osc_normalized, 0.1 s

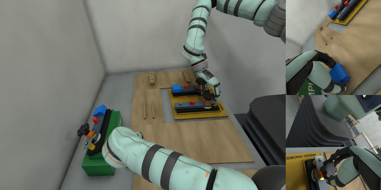R 311 -184 81, -1 0 -100, -57 82 1, 28, tips 3 18 103, 23 58 105, 5 59 105. L 607 28 22, 1 0 -100, 2 100 0, 53, tips 13 -6 105, 20 -72 105, 5 -72 105. Base. Camera 533 331 501, 9 -79 -60, -99 -2 -11

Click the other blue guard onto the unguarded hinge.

[0.000, 0.000, 0.000, 0.000, 0.000, 0.000, 0.69, -0.055, -0.069, 0.025, 0.010, 0.037, 0.007, 0.005, 0.030, 0.011, 0.000, 0.000, 0.000, 0.000, 0.000, 0.000, -0.15, 0.005, -0.033, 0.005, 0.000, 0.039, 0.000, 0.000, 0.029, 0.000, 0.000, 0.000, 0.000]
